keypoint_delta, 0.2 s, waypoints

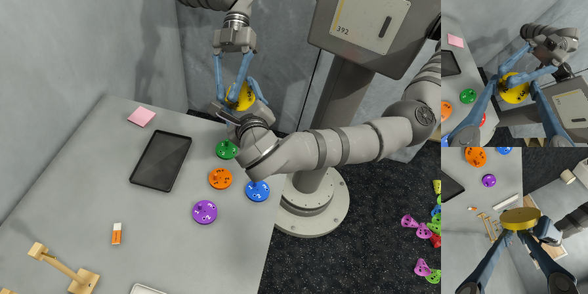R 12 535 546, -13 53 -84, 89 -32 -34, 10. L 42 546 558, -12 32 94, 69 -65 31, 73. Camera 873, -1 80 59, 100 1 0

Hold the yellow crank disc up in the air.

R503504503510500497492506504 L499498499492510497509494503
